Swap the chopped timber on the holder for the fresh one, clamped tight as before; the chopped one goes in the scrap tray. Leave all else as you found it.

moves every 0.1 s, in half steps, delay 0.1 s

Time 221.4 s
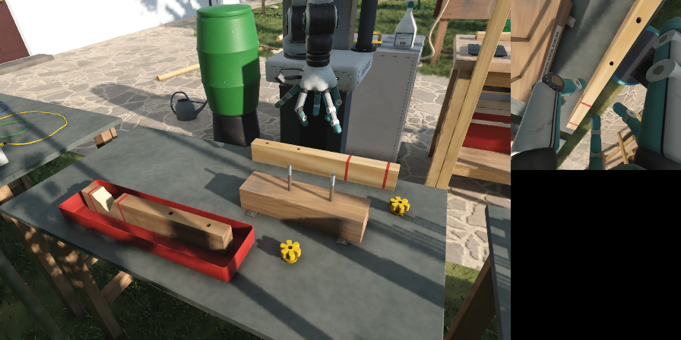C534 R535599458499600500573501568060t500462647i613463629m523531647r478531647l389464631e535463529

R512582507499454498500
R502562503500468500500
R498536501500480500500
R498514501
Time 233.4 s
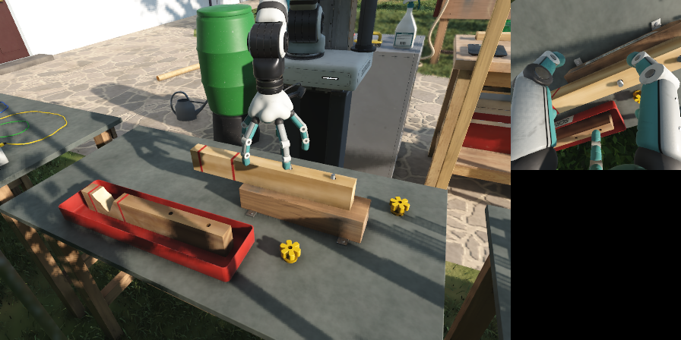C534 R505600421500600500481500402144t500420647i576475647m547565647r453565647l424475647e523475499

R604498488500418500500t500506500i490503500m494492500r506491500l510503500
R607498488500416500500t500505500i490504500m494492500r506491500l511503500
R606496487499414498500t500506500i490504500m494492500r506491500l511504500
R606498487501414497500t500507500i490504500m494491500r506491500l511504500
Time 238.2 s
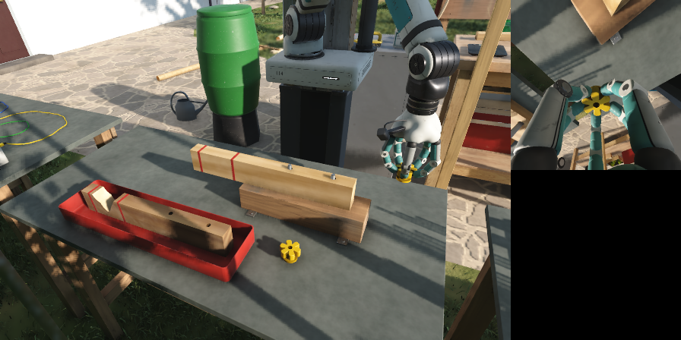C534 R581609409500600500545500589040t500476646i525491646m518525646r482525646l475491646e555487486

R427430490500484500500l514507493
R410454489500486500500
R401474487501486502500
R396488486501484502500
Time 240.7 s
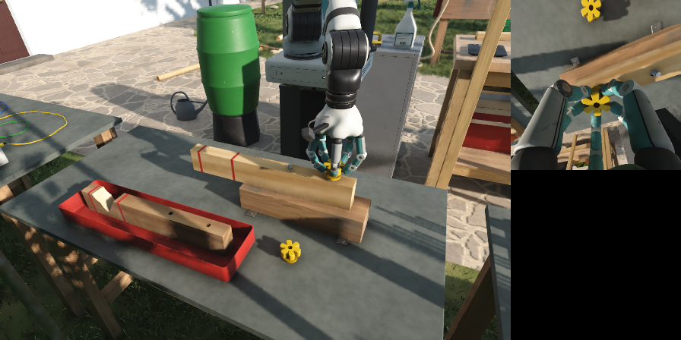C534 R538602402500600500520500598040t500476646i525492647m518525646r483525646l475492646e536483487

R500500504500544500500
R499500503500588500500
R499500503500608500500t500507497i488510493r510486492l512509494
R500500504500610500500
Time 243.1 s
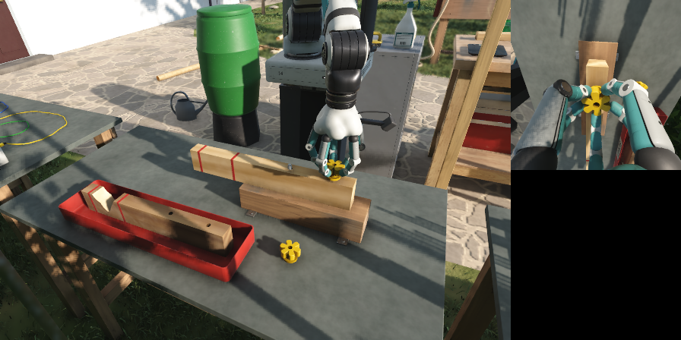C534 R538603402500600500401500488040t500476646i525492647m518524646r483525646l475492646e536483487

R498500501500608500500t500505498i489507495m491489494r508488494l510507495
R497500502500608500500t500502499i496504498m496495498r503495498l504503498
R498500504500608500500t500499500i501500500m500500501r500500501l500500501
R498500504500608500500m500501500r500501500l499500500
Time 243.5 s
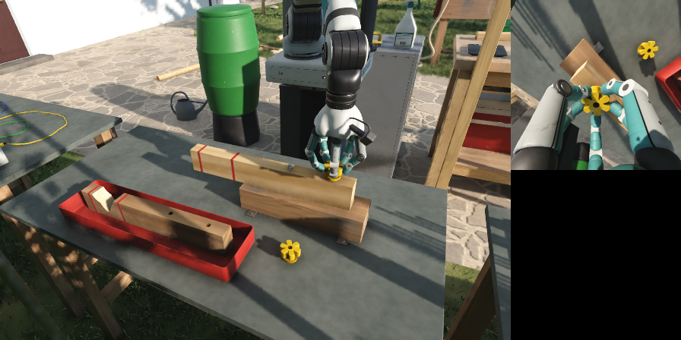C534 R538603402500600500422500562041t500476646i526491647m518525646r482525646l474491646e536483487

R498500504500608500500t500499500m500501500r500501500
R499500503500554500500i501501499m500501499r499501499l499500499
R499500503500468500500t500498500i502500500m501502500r498502500l498500500
R499500503500410500500t500492500i507499500m504505500r496505500l494499500
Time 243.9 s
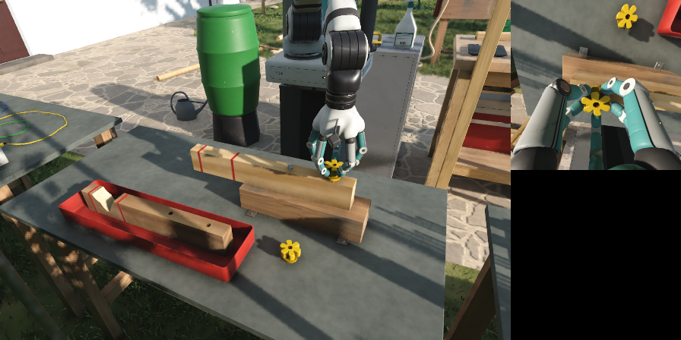C534 R538603402500600500454500589045t500474646i527491646m519527646r481527646l473490646e536483487

R498498504498394501500t500488500i508498500m505506500r496506500l491498500
R498496504498392501500t500488500i506499500m503504500r497504500l492499500
R499496503500392500500t500495500m501501500r499501500l496499500
R499498503500392500500t500500501m499499500r500499500l499500500
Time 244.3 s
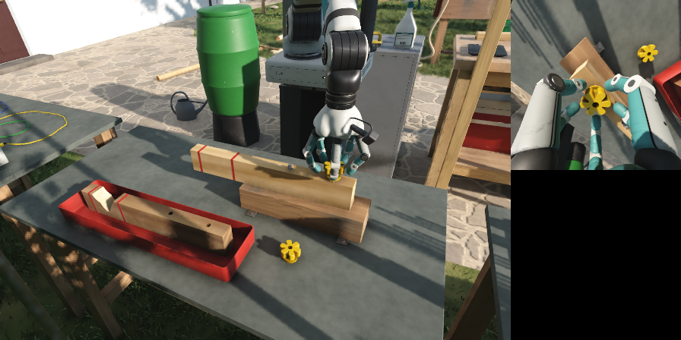C534 R538603402500600500408500539061t500462646i534489647m523531646r477532646l465489646e536483487

R499498503500392500500t500503500m499498500r501498500l501500500
R499496503500392500500t500502500m499498500
R499496503500392500500
R498498501499394498500l501500500
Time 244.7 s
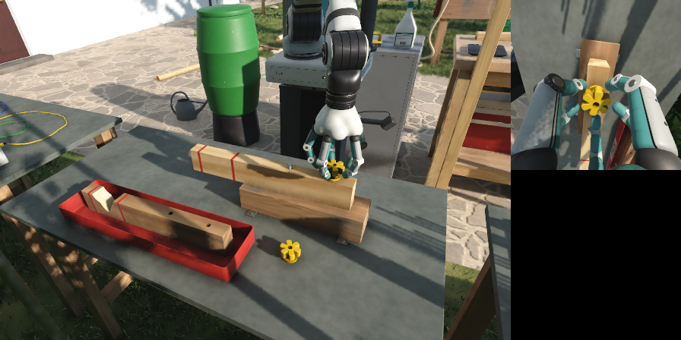C534 R538603402500600500408500462057t500464647i534489647m522530646r478530646l465489646e536483487

R498498501500394500500
R499498503500392500500
R499498503500392500500
R499498503500392500500
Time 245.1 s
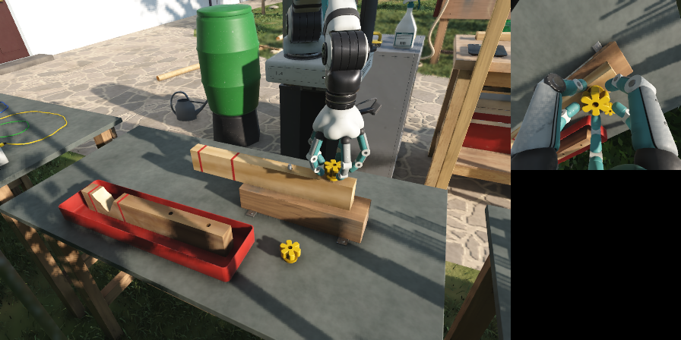C534 R538603402500600500463500407057t500464647i534489647m522529646r478530646l466489646e536483487

R499498503500392500500
R499498503500394500500
R499498503500394500500
R499498503500392500500
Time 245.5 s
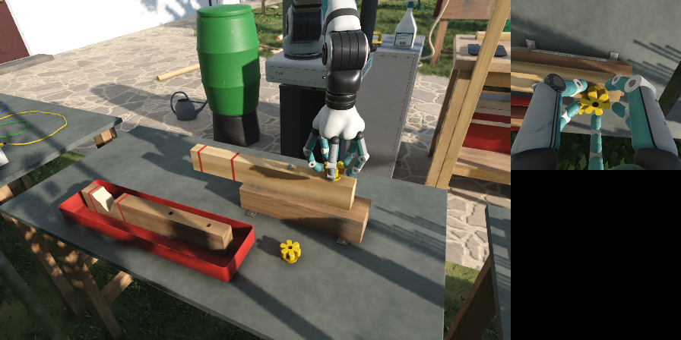C534 R538603402500600500539500408057t500464647i534489647m522529646r478530646l466489646e536483487

R499498503500392500500
R499498503500392500500
R499498503500392500500
R499498503500394500500
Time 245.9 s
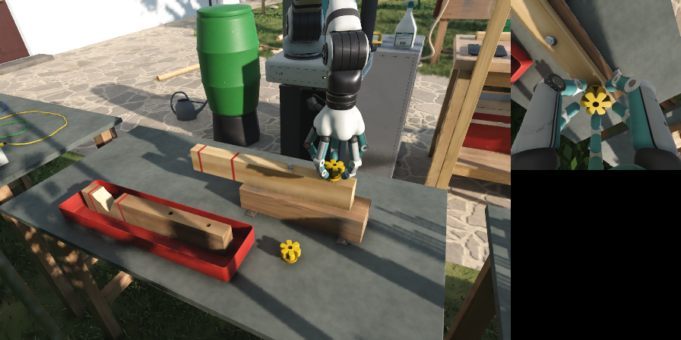C534 R538603402500600501593500464057t500464647i534489647m522529646r478530646l466489646e536484487

R498498504499394498500
R498498504499392498500
R499496503498392501500
R499496503498392501500
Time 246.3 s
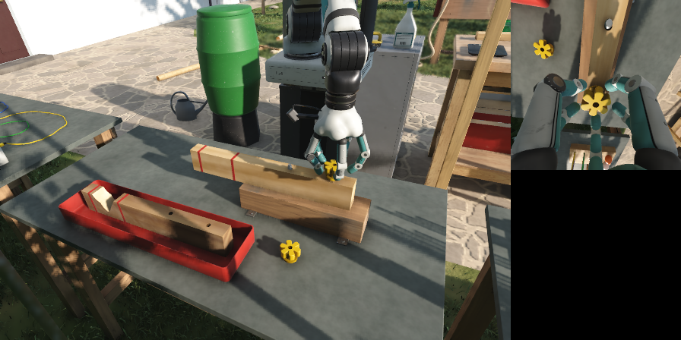C534 R538603402500600500591500541057t500464647i534489647m522529646r478530646l466489646e536483487

R499498503500392500500t500503500i497500500m498498500r501498500l502501500
R498498501500394500500t500505500i495501500m497497500r502497500l504502500
R499498503500406500500t500505500m497497500
R499498503500446500500t500505500i495502500m497496500r503497500l504501500
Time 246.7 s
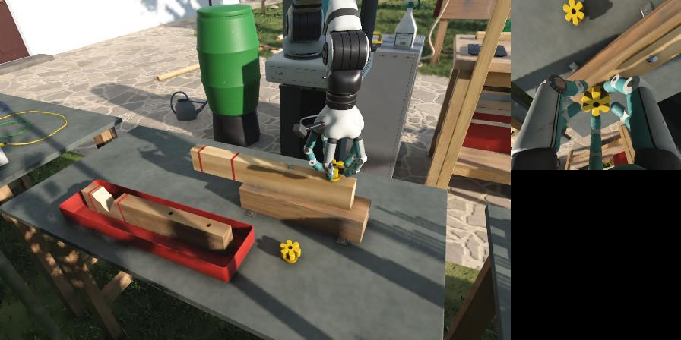C534 R538603402499600500528500596050t500468647i531490647m519527646r480528646l468490646e536483487

R499498503500482500500t500505500i495502500m497496500r503497500l505501500
Rt500501500i495502500m497496500r502497500
Rt500499500i495502500m497496500r502496500l505501500
R500498504499514498500i500500499m497496500r499500500l500500499
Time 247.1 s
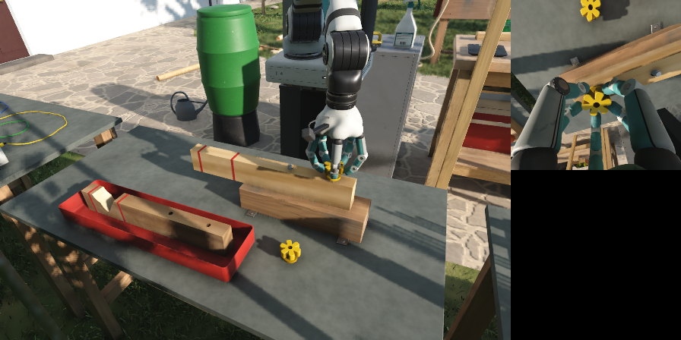C534 R538603402499600500520500598044t500470647i528491647m517523647r482525646l471491647e536483487

R499498503499552498500t500503499i497501498m499499499r501499499l503501499
R499498503500590500500t500508497i491503496m495494496r504494497l508503496
R499498503500606500500t500512496i486504494m492490494r508489495l515505494
R499498503500608500500t500512495i484505493m490488493r509487493l517505492
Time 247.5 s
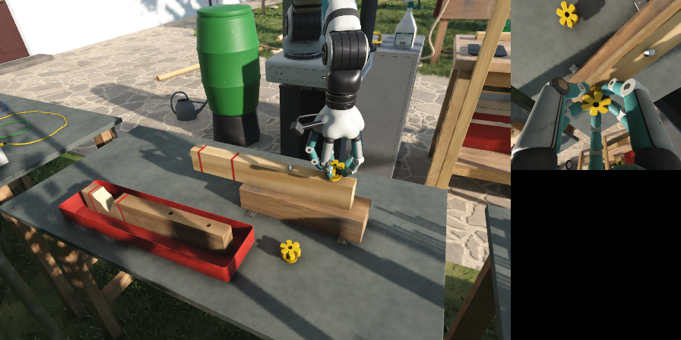C534 R538603402500600500561500579041t500471647i526492646m517521646r483524646l472491646e536483487

R499496503500608500500i486504494m490490494r508487494
R499496503500606500500m489491494l516504493
R499496503500606500500
R499496503500608500500i487502494r507487494
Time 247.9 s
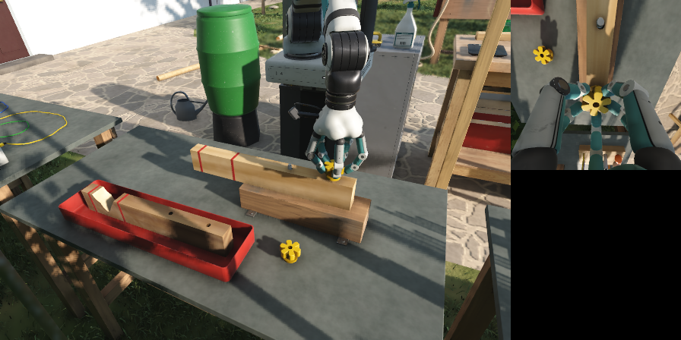C534 R538603402500600500599500513040t500471646i525493646m517520646r484524646l472492646e536483487

R499496503500608500500
R499496503500608500500
R499496503500608500500
R499496503500608500500
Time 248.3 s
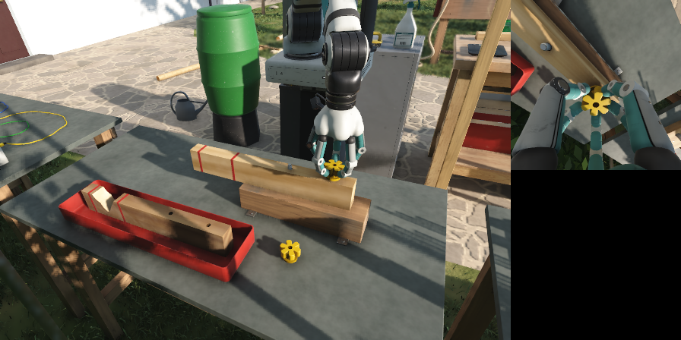C534 R538603402500600500578500438040t500471646i525493646m516520646r483524646l472491646e536483487

R499496503500608500500i487502495m489492494l516504493
R499496503499608498500
R499496503499608498500
R499496503500608500500
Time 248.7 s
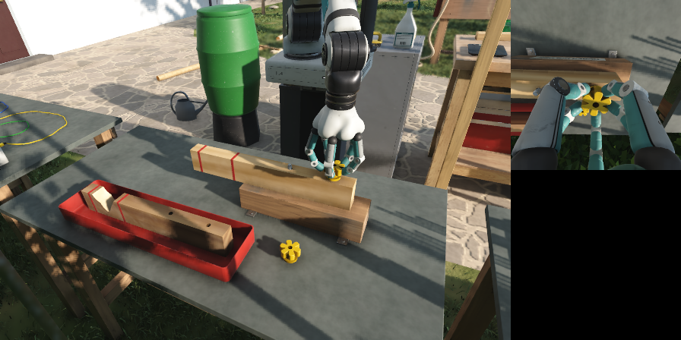C534 R538603402500600500510500401040t500471646i524493646m516520646r483524646l472491646e536483487

R499496503500606500500
R499496503500606500500i487501495m488493494r507487494
R499496503500608500500
R499496503500608500500
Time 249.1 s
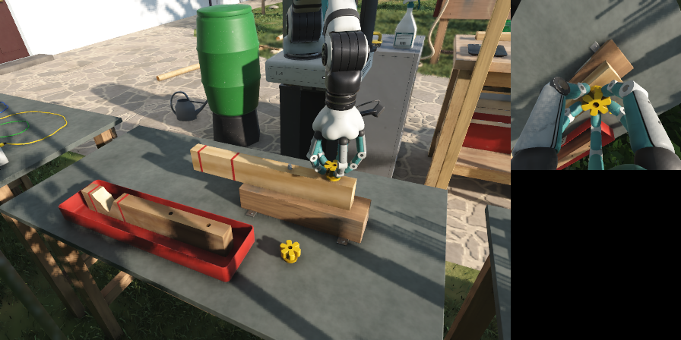C534 R538603402500600500437500423040t500471646i524493646m516520646r483524646l472491646e536483487

R499496503500608500500
R499496503500608500500
R499496503498608501500
R499496503498608501500i488500495
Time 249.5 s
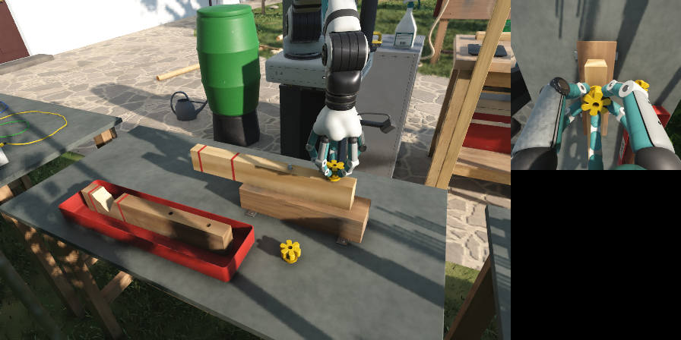C534 R538603402500600500400500491040t500471646i524494646m515521646r483524646l472491646e536483487

R499496503500608500500t500509496i491500496m492494496r506490495l512503495
R499496503500608500500t500503499i497500499m497498499r502496499l504501499
R499496503500608500500t500499500i501500500m500501500r499500500l499500500
R499496503500606500500
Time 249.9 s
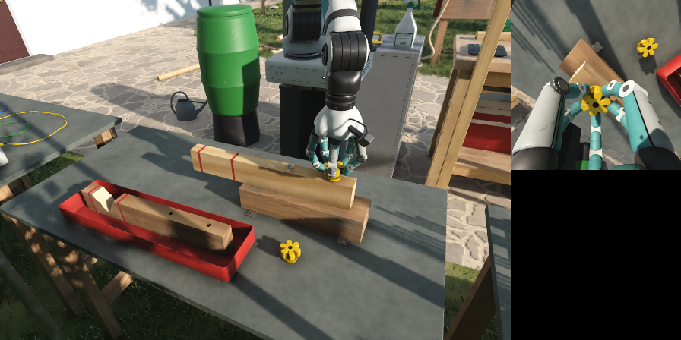C534 R538603402500600500431500572042t500470647i525494646m516521646r482525646l471491647e536483487

R499498503500602500500t500499500m500501500r499500500
R499498503498536501500t500499500i501499500r499500500l500499500
R499498503498452501500t500497500i503499500m501503500r498502500l498499500
R499498503500404500500t500495500i508496500m504507500r496505500l494498500
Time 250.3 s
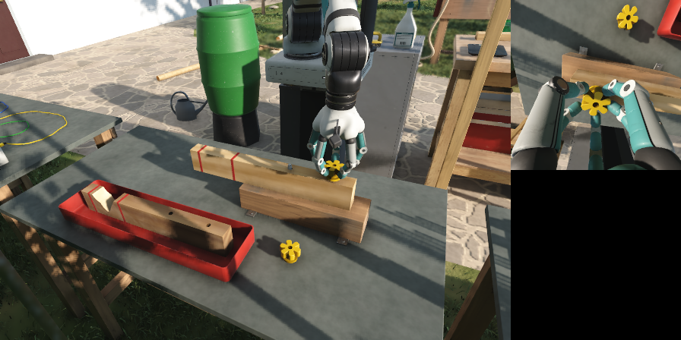C534 R538603402499600500458500591044t500469647i527494647m517522646r481525647l470490647e536483487

R499498503500394500500i509494500r497505500
R499498503500392500500i508494499m504505500r499503500l497499500
R498498504500392500500i503497500r500501500
R498498504500392500500i499500500m501501500r501499500
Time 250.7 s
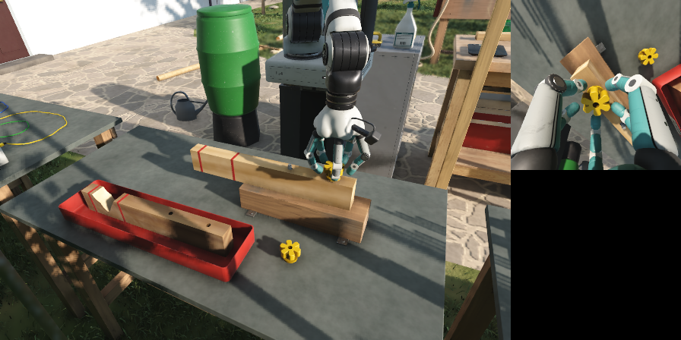C534 R538603402500600500406500535056t500464647i536488646m521529646r478530647l465489647e536483487

R499498503500394500500
R499496503500394500500
R499496503500392500500
R499498503500392500500
